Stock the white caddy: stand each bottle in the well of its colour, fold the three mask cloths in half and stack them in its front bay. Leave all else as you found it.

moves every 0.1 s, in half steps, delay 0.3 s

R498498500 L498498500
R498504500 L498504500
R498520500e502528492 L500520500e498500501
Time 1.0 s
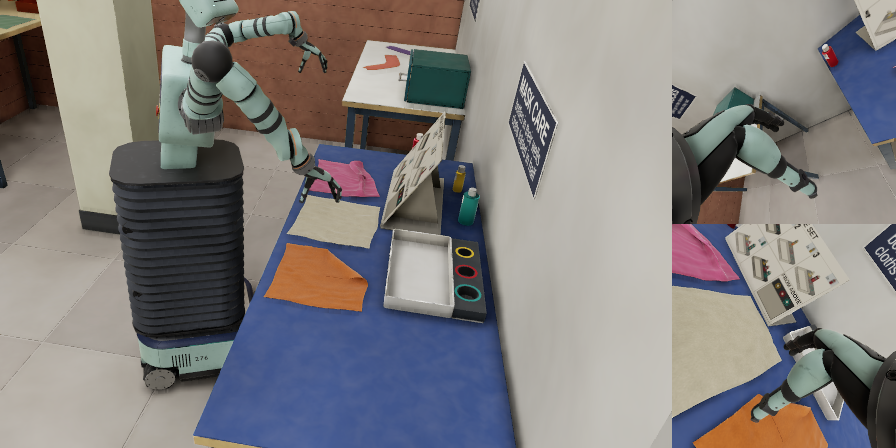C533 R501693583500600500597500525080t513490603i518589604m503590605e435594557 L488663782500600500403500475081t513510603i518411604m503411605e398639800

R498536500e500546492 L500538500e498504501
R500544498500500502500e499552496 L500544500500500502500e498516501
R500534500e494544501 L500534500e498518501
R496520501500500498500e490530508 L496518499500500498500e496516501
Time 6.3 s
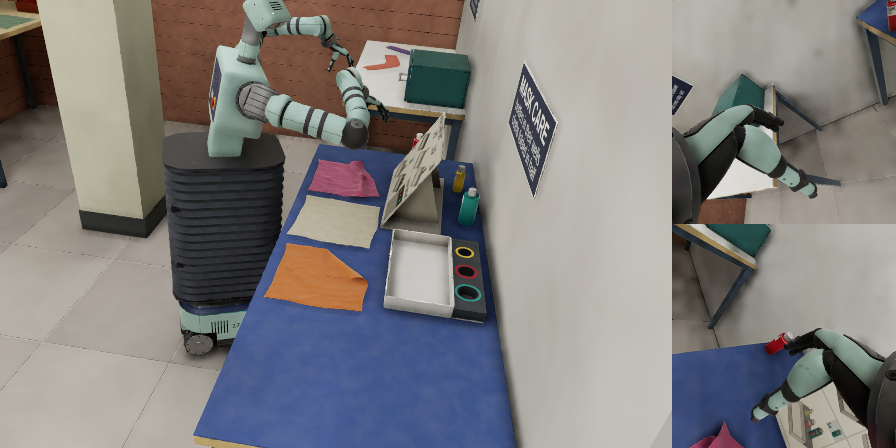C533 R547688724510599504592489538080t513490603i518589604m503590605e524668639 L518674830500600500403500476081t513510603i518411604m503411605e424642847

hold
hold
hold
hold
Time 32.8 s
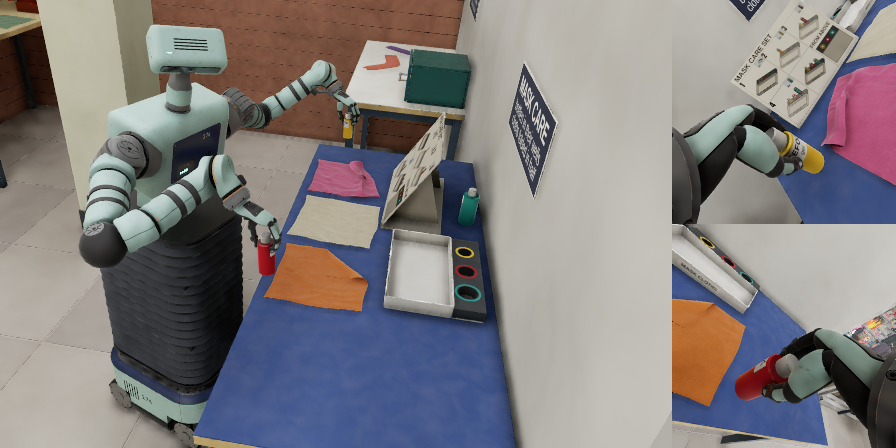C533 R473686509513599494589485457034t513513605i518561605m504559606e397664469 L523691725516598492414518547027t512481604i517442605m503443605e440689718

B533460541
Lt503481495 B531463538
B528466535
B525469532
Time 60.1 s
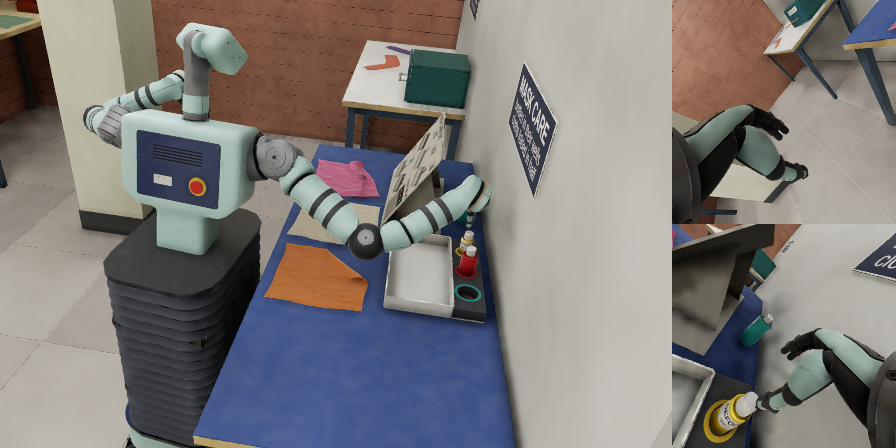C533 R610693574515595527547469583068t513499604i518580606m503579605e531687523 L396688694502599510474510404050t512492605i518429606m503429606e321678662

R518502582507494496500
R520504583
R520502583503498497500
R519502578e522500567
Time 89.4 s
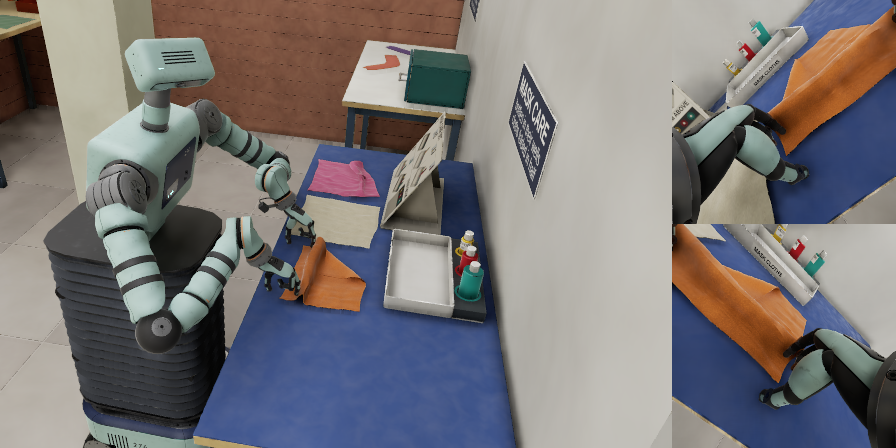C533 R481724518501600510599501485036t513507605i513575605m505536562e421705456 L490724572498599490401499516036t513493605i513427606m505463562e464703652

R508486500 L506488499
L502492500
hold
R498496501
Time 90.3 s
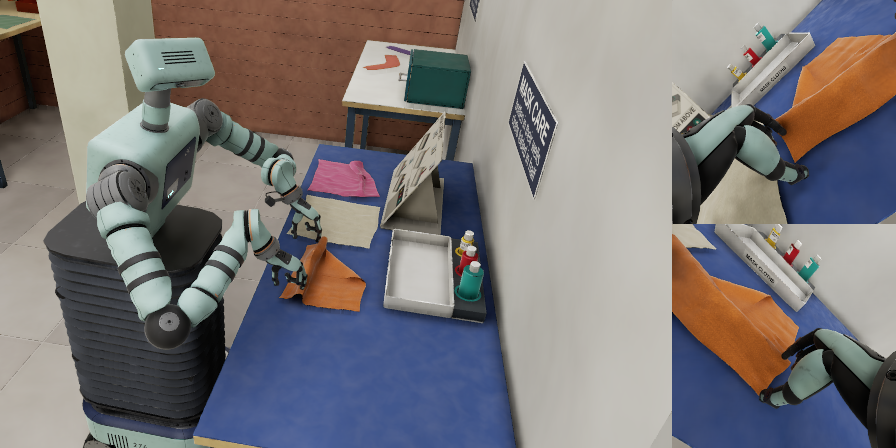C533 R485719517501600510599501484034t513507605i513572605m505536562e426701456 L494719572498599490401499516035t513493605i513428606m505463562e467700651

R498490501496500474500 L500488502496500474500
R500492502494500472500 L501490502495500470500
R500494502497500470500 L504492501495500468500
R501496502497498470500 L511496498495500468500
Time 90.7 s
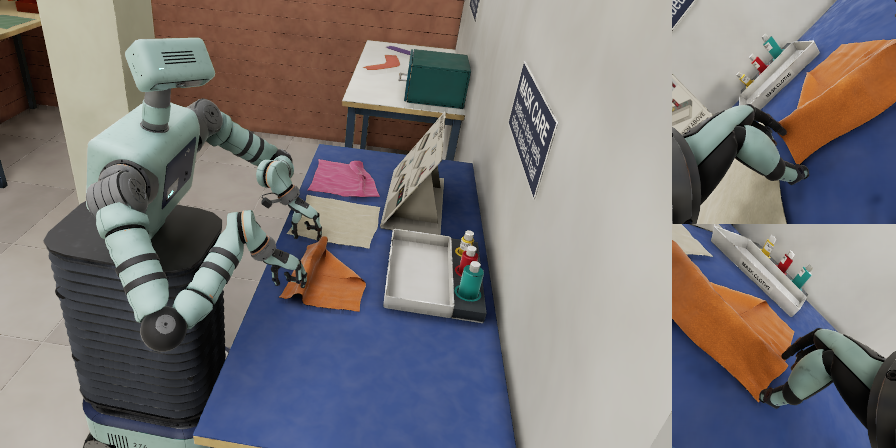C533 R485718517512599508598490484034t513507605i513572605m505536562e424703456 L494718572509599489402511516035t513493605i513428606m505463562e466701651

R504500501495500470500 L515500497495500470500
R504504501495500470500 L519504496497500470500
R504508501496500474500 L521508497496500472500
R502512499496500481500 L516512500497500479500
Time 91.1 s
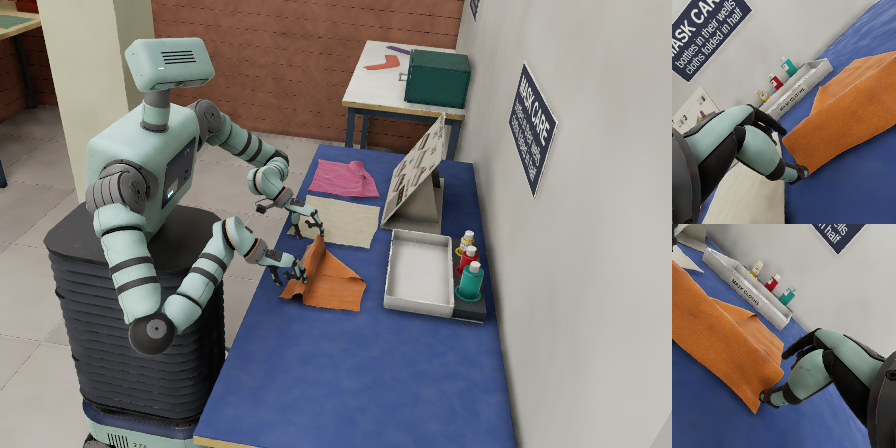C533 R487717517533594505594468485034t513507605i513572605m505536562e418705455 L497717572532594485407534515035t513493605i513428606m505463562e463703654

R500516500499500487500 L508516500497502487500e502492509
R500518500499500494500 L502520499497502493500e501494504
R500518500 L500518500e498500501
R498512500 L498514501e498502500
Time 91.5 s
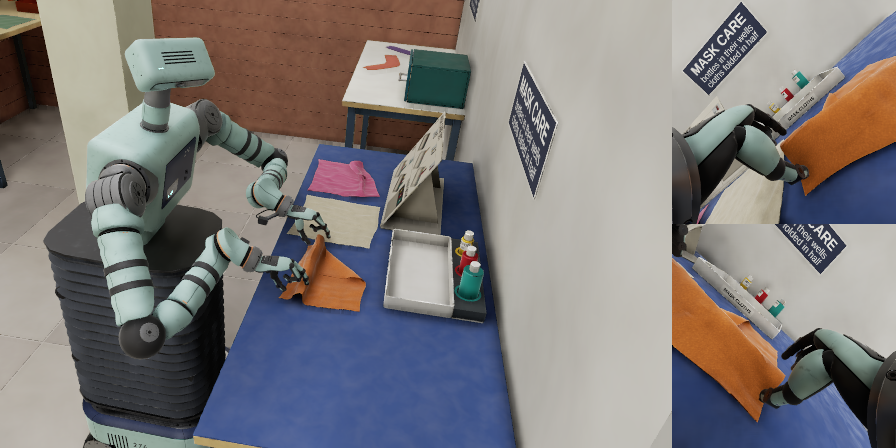C533 R488720517549587502587452486034t513507605i513572605m505536562e413707454 L502720571548586483415550514035t513493605i513428606m505463562e462702656

R498506500 L498508501
R498502501
Lt500502500
Rt500498500
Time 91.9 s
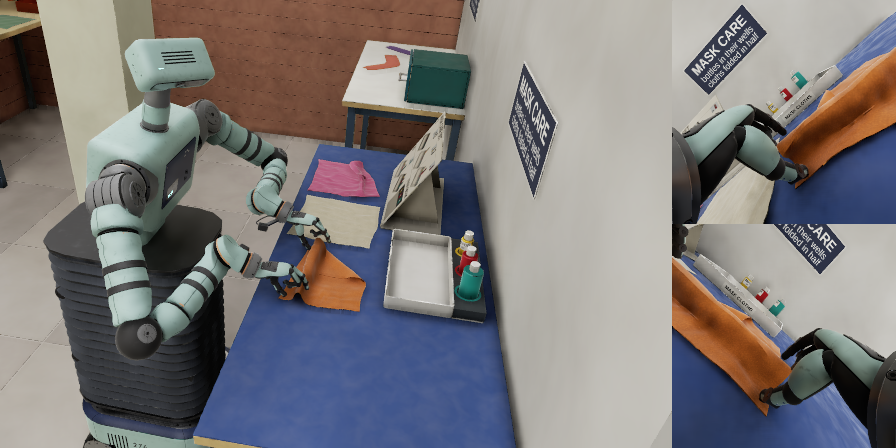C533 R488723517550586502586450486033t513508605i513572605m505536562e411707454 L502723571549585482416552514034t513492605i513428606m505463562e462702657

Rt500497500 Lt500504500
Lt499504500
R498500501t500496500 L496502501501498502500
R496500501501500504500 L489502502501498504500t499505500
R489502502502500509500t500495500 L481502504502500509500
R485502503502500511500e502496499 L472502504503502513500t499508500
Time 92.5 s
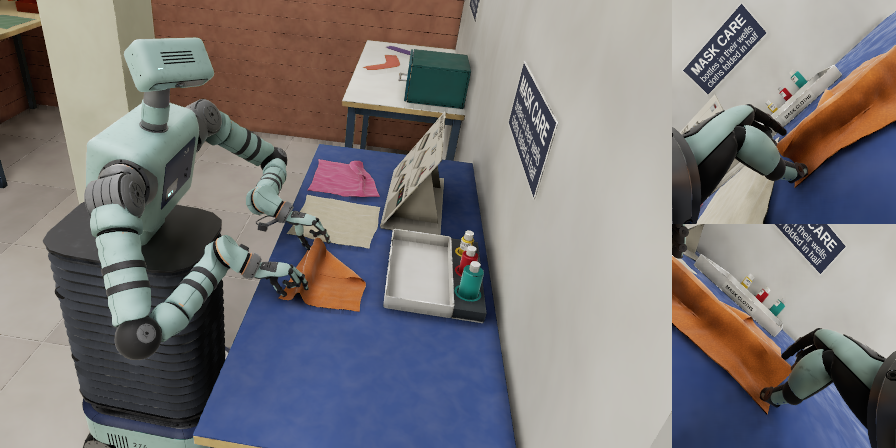C533 R488724517550587502586451486032t513509604i513572605m505536562e411708454 L502723571549585481416552514033t513491604i513428606m505463562e462702657

R483500504501500513500t499492500 L470502505502500517500t499510500
R485502503502500517500t499490500 L472502504504500519500t499511500
R489504502503500521500t499489500 L477504503505500522500t499512499
R491504502503500523500 L483506502504500526500t499513499e504500493
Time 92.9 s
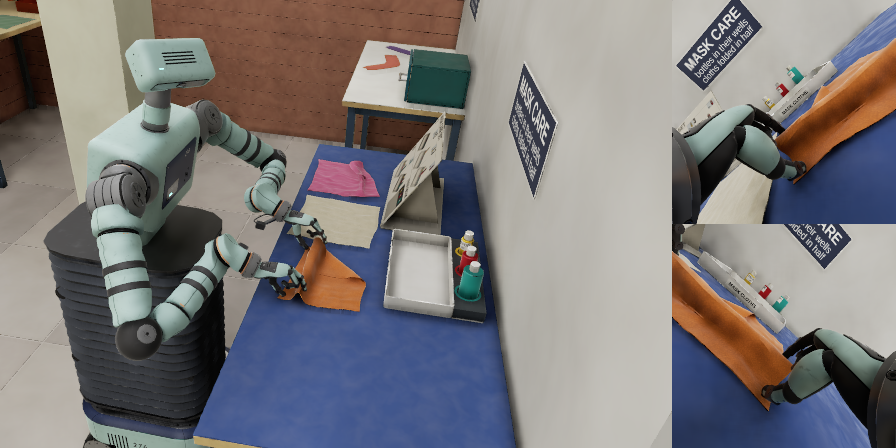C533 R487724517545589503588456486029t513512604i513572605m505536562e411707454 L499724571543588483412546515030t513488604i513428606m505463562e460704657

R493506503504500526500t499488499 L485508503504500526500e508496494
R493506503504500526500t499487499 L487508501504500526500t500514499
R496508501503498523500t499486499 L492510500504500526500t500515500
R500508500503498523500t499485499 L496510501504500526500t500517500
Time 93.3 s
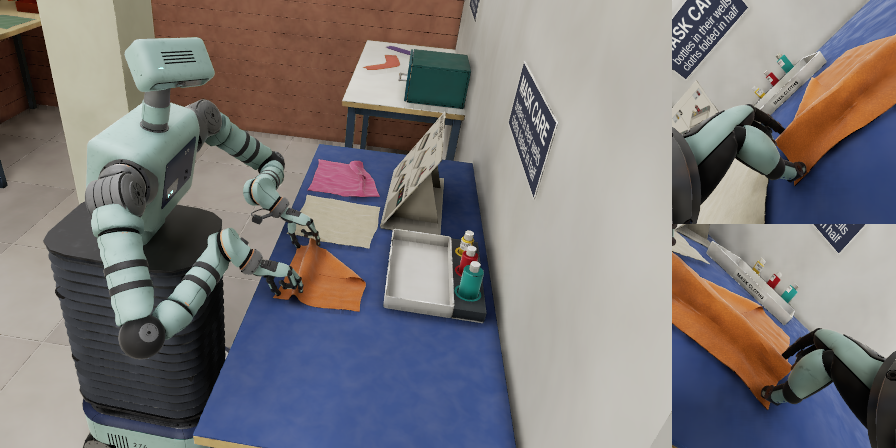C533 R484725518532595505594469485030t513512605i513572605m505536562e413707455 L494725572528595486406531515031t512489604i513428606m505463562e460705656

R500510500505500524500e524490503 L496512499504500526500t500518499
R498510501503500521500t498485499 L496512499503502521500t499519499
R498510501502500517500t498485499 L494512501503502515500t499520498
R495508503502500511500t498485499 L494510501502500511500i500499500
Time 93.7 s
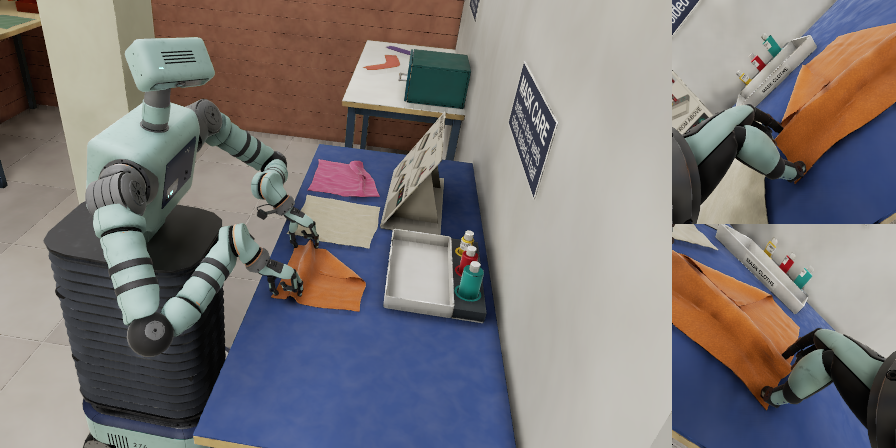C533 R484726518514599508598488485031t513510604i513572605m505536562e417707456 L493727572510599489402512516030t513488604i513428606m505463562e462704654

R493506503 Lt500503501i500505500
Rt500498500i500495500 Lt501483500i501515499m500500498
Rt501518501i501482499m500500498 Lt502466497i502528496m500500497
Rt502533499i502470496m500500497 Lt502463492i503537492
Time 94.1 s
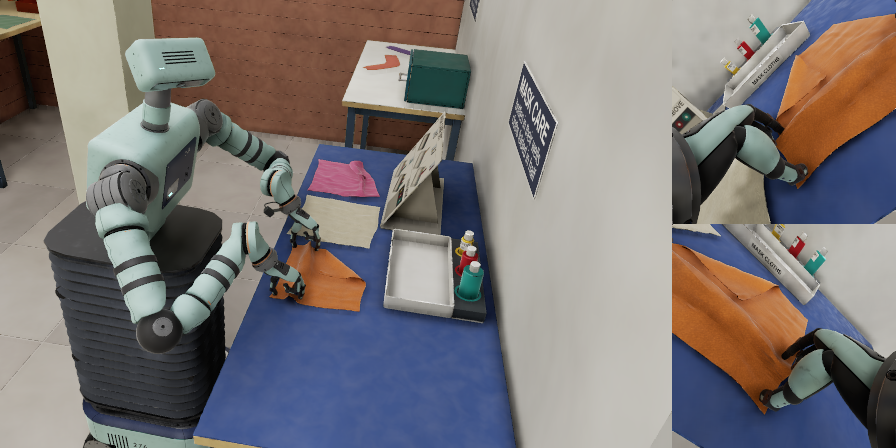C533 R484727518501599510599500484039t512503604i513573605m505536562e421705457 L493727572498600490401499516040t513497604i513427605m505463562e464703653

Rt503540494i503462491 Lt502468491i503534491m500500497
Rt503534494i503470492m500500497 L492508500t501483494i503526492
Rt503527495i502491497m500500497 Lt500497500i501508499m500500497
Rt501510498i500504503 Lt500502502i501503501
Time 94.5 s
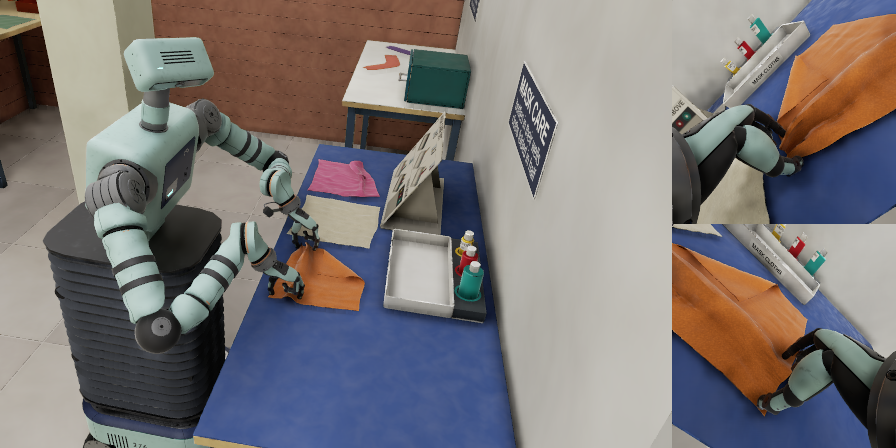C533 R484727518502599510599500484035t512504604i513568605m505536561e421705457 L493728572499600490401500516011t514474602i513438605m505463560e464703653

Rt500506499i499505504m500500497 Lm500500497
Rt500502500i499505504 Lt499502501i500501500
Rt500501501m500500498 Lt499502501i499500501m500500498
Rt500500501i499502502m500500498 Lt499502501i499499501m500499498
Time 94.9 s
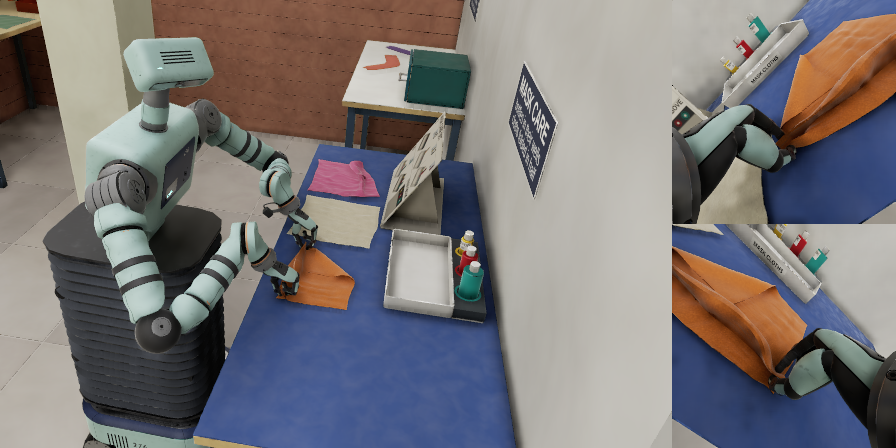C533 R483728518501599510599501484000t513527602i515542599m505536557e421705457 L492728572498600490401499516000t514466601i514452603m505463556e463703653

Rm500501499 Lt499502501m500500499
Lt500502501i500497501m500500501
Ri499502501m500500502 Lt500502501m500501503
R500504500i500501501m500500503 Lm500501504
R502500500t500505499i500497499 L500500500t500497499i500503500
R506492499t501511497i501491497m500500501 L504494499t501491497i501508498m500499500
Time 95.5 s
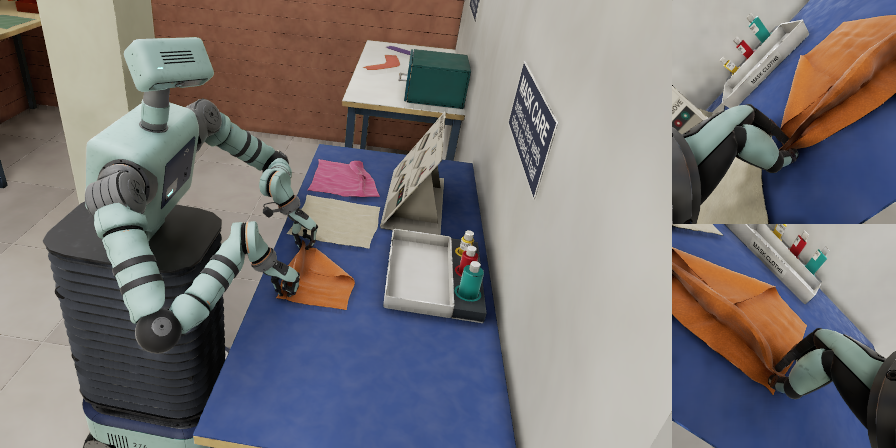C533 R483728518501599510599501484002t513527603i514546603m505537554e421705457 L492728572498600490401499516000t513470603i514452603m505463554e463703653

R513478499t501513496i502490496m500500498 L511480496t501489496i501509497m500499498
R516462500t501511497 L515464495t501490497i502509497
R525446500499500498500i502491496 L524446495499500498500m500500498
R531434497499500496500m500501498 L530434495499500496500t501490497m500500498
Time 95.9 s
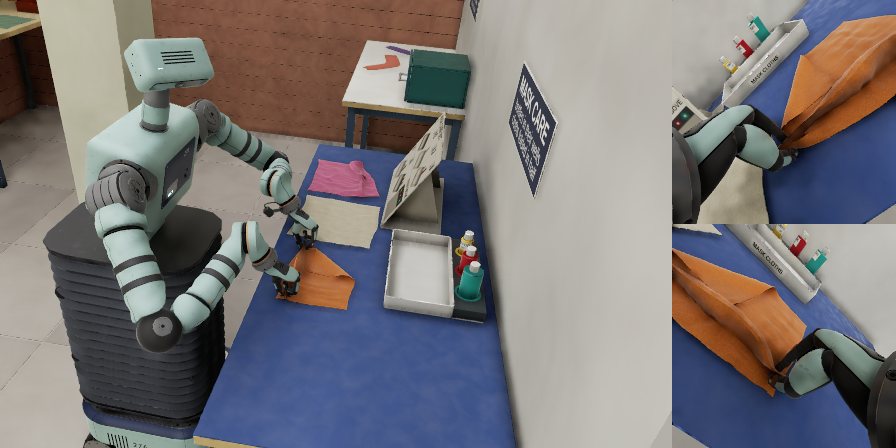C533 R484727518501599510599501484000t513530603i514543603m505537557e422705457 L493728572497600491401499516000t513468602i514454603m505464557e464703652

R538426496499500494500t501511496i501490496 L538426494499500494500t501489496i501510496
R544422496499500494500t500511496 L543422493499500494500m500499498
R545420494497500493500m500500499 L545418492499502494500
R545416494498500491500i501489495 L545416492500500492500
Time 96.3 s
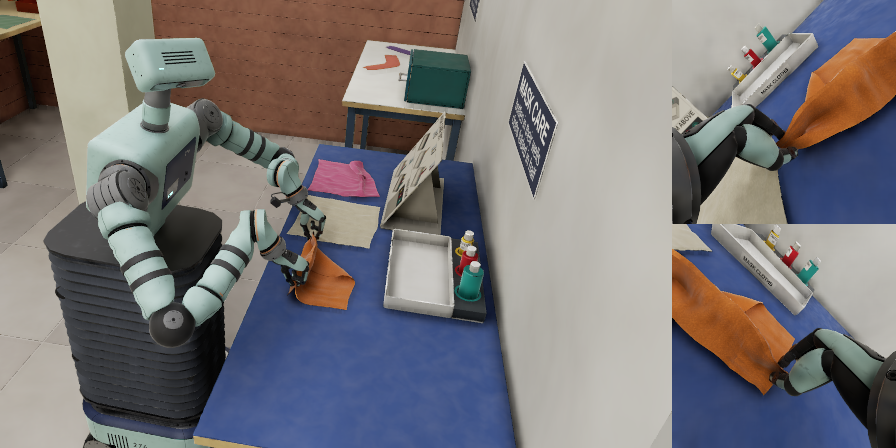C533 R490717517502600510599500484000t514531603i516543603m506537554e429699457 L498717571499599490401500516000t514467603i515454604m505463554e469698650

R545414494500500492500 L543416493498500491500t501489496
R542414495498500489500t500512496 L543416493498500489500
R540416495499502487500 L540416495498500489500
R538416494499502487500e531462515 L538416494497502487500
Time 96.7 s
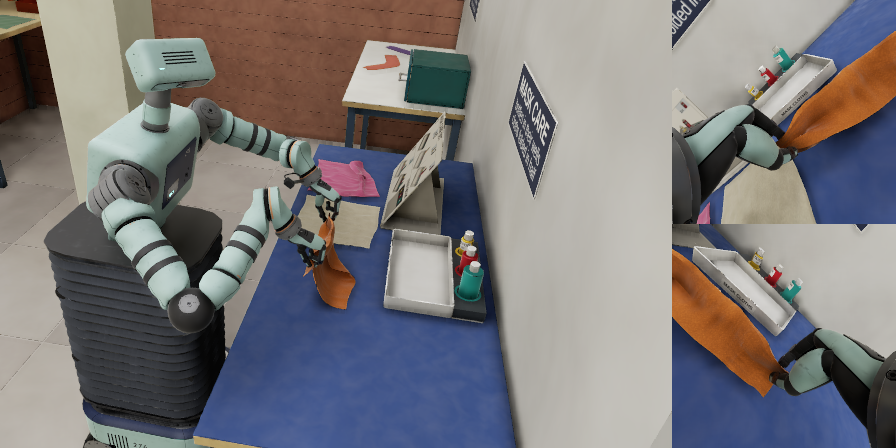C533 R500699516507599509599494484000t514531603i516543604m506538553e439689458 L509700569503599490401505516000t514467603i514454604m505462553e477687646

R536416496497500487500e530464519 L538416494497502487500i502511496
R532418495497500487500e527464518 L536420496497500487500t501489496
R526430496498500489500 L528430496497500487500
R521444499498500489500 L521444497498500489500
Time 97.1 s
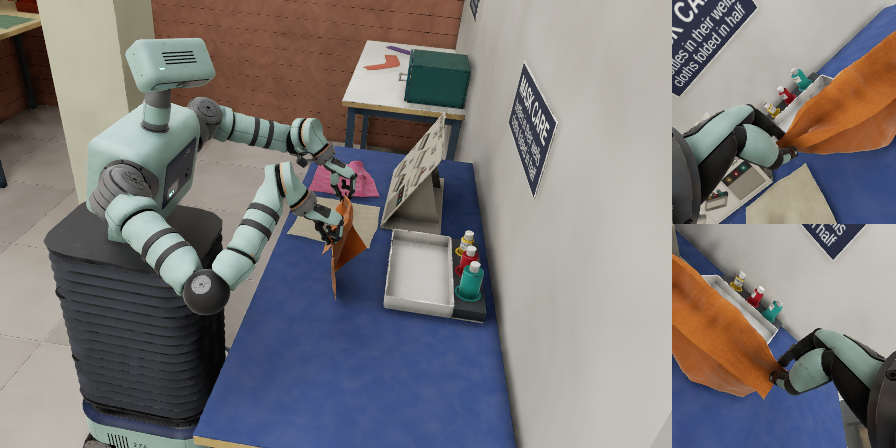C533 R510681514515599508598487484000t514531603i517543604m506538553e447678460 L519681568511599488402513517000t514467603i514454604m505462553e482676642

R515462499500502492500 L513460497499500494500t500488495i500512495
R508476500499502496500 L507476497499500496500
R502486500 L502488500
hold
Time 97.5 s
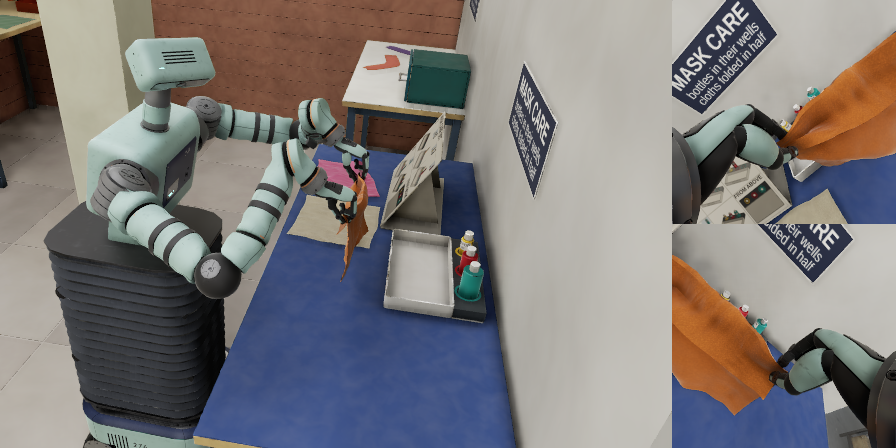C533 R517666513523597506596478484000t514531603i517543604m506538553e452671463 L526666567519597487404521517000t514467603i516454604m505462553e485668639

R496498499500500498500 L498496501
R496498499
hold
hold
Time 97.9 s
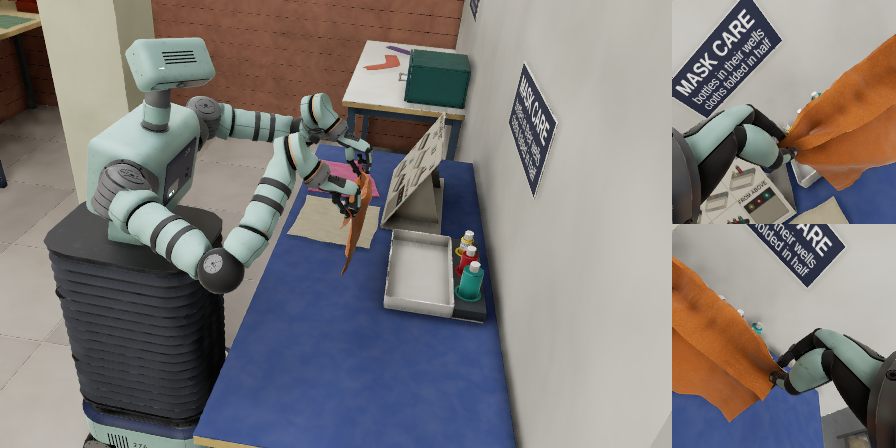C533 R519663513524597505596477483000t514531603i517543604m506538553e453669464 L528663566521597486404523517000t513467603i514454604m505462552e485667638

hold
R497498503
hold
hold
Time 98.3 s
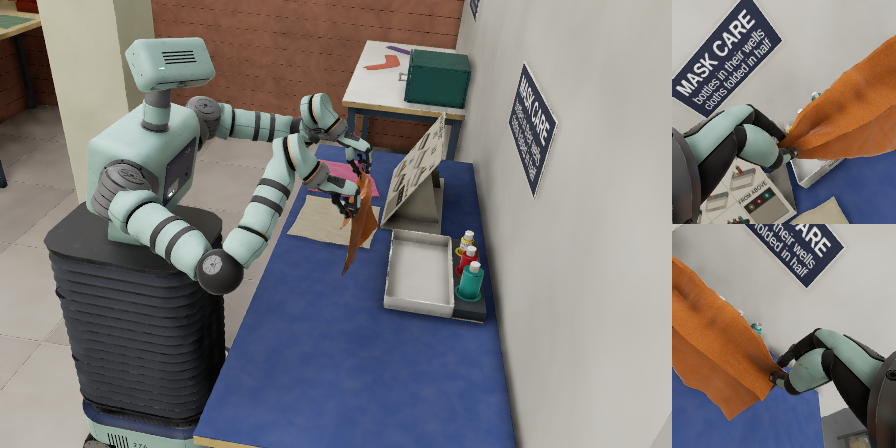C533 R519663513525597506596476483000t514531603i517543604m506538553e452669463 L528663566521597486404523517000t513467603i514454604m505462552e485667638

hold
hold
hold
hold
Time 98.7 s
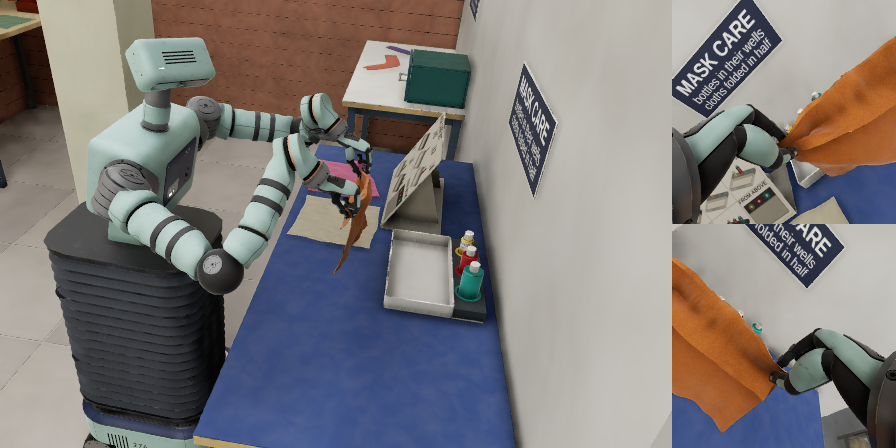C533 R519663513525597506596476483000t514531603i517543604m506538553e452669464 L528663566521597486404523517000t513467603i514454604m505462552e485667638

hold
hold
hold
hold
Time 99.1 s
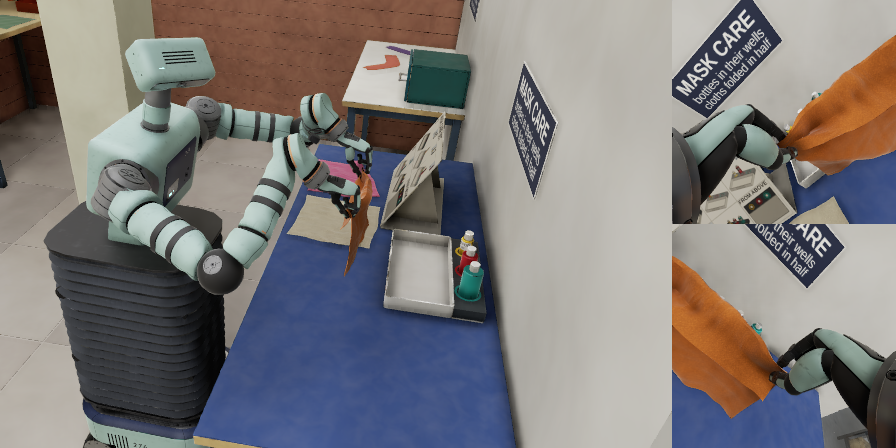C533 R519663513525597506596476483000t514531603i517543604m506538553e452669464 L528663566521597486404523517000t513467603i514454604m505462552e485667638

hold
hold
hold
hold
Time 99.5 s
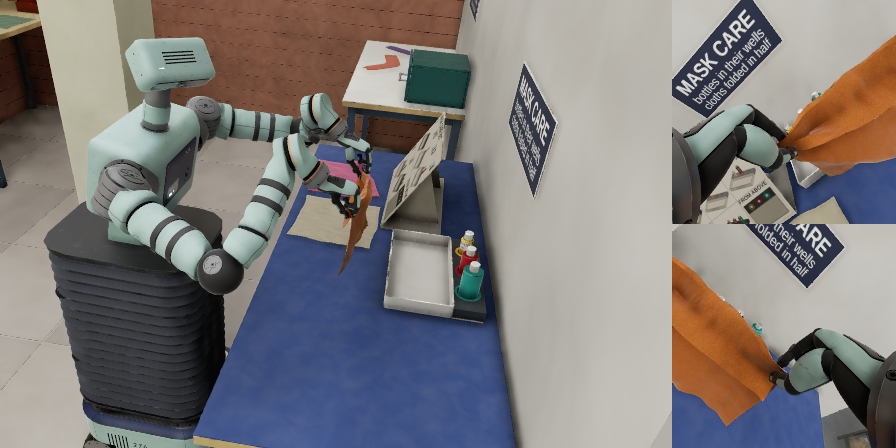C533 R519663513525597506596476483000t514531603i517543604m506538553e452669464 L528663566521597486404523517000t513467603i514454604m505462552e485667638

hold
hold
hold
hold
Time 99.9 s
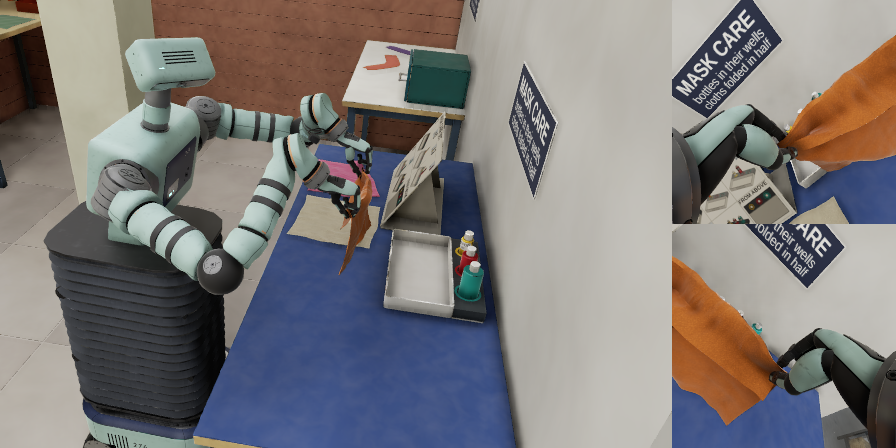C533 R519663513525597506596476483000t514531603i517543604m506538553e452669464 L528663566521597486404523517000t513467603i514454604m505462552e485667638

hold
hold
L498498500
R502504500 L502504500
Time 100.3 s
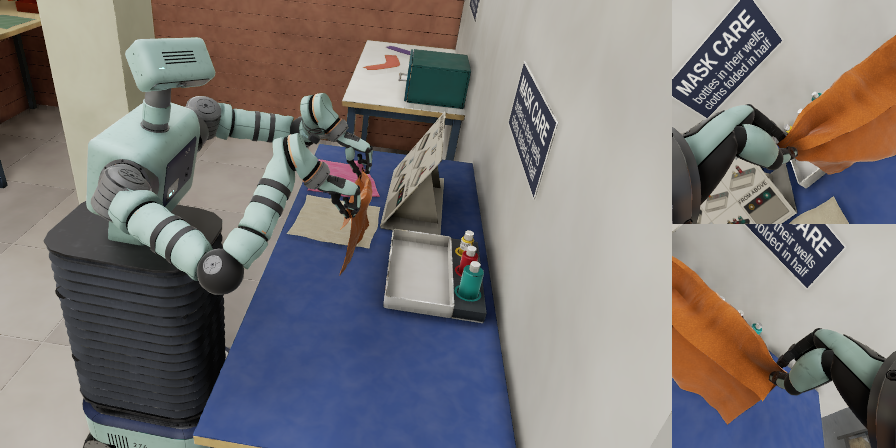C533 R519663513525597506596476483000t514531603i517543604m506538553e452669464 L528664566521597486404523517000t513467603i514454604m505462552e485667638

R506512499500498500500 L506512499
R515524497 L513524499
R521536497 L519536498500498500500
R526550496500498502500 L521548497
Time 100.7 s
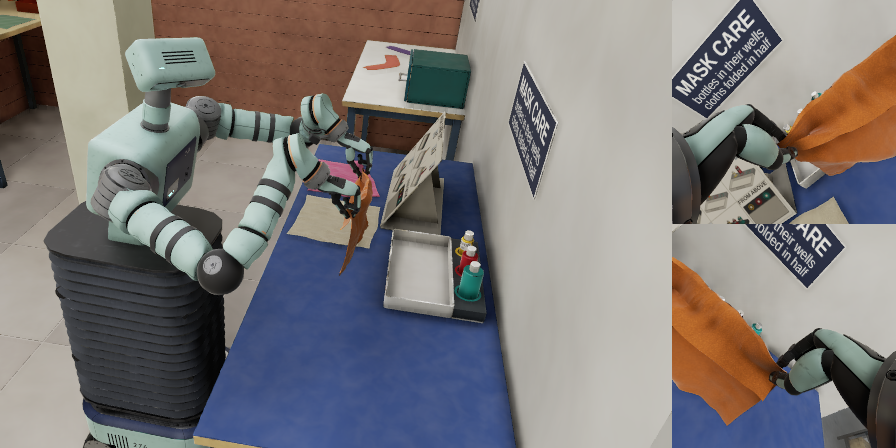C533 R519664513525597506596476483000t514531603i517543604m506538553e452670464 L528664566521597486404523517000t513467603i514454604m505462552e485667638

R524560495501498504500 L521558497500498502500
R515566497501498506500 L513564499501498506500
R502566500500498508500 L500566500502498509500
R483564502502500511500 L483564502501498513500
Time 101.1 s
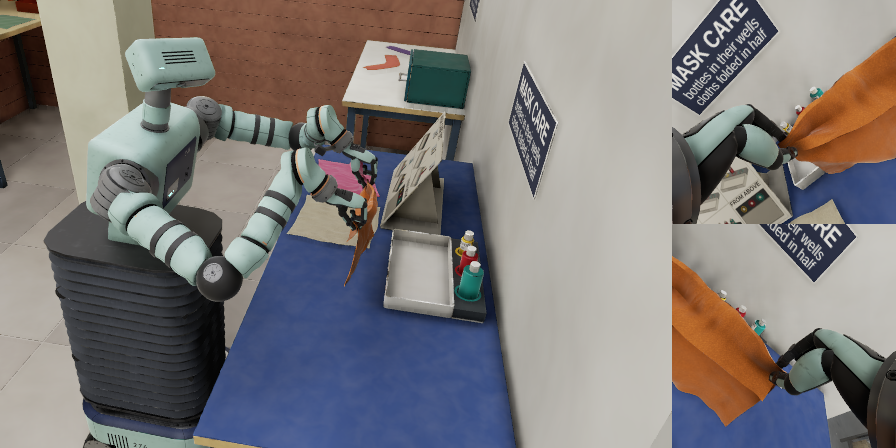C533 R524672512524597506596477485000t514531603i517543604m506538553e451676465 L533673566521597487404523516000t513467603i514454604m505462552e484673638

R466562504503500515500 L466560506501500515500
R454558506502500517500 L453558508503500515500
R445554508502500517500 L445556508502500517500
R440552509504500519500 L440552509502500519500
